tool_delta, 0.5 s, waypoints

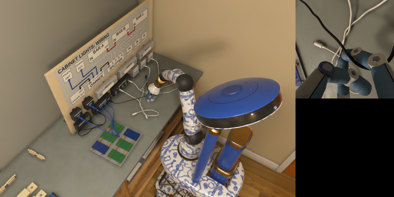R -13 1281 1106, -51 86 -9, 85 51 13, 10, tips 0 28 100, 6 0 143, -5 0 142. Base. Camera 1360, 0 76 65, 100 0 0

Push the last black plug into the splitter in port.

R492523486499504506490t500500502i492499496m508499496 B500500500
